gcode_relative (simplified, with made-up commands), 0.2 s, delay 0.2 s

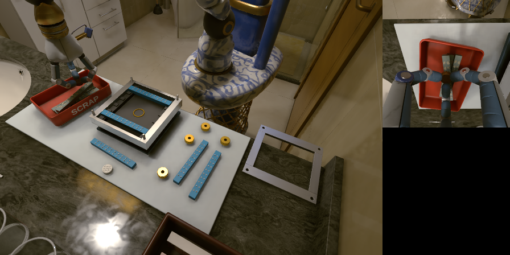R 537 -163 63, 0 0 -100, 31 95 0, 17, tips 0 -17 132, 15 8 132, -14 8 133. Camera 722 414 481, -51 -39 -77, -65 76 4

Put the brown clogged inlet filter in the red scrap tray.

G91 G1 X0.6 Y0.6 Z-6.2 A0.0 B0.0 C0.0 S2.4
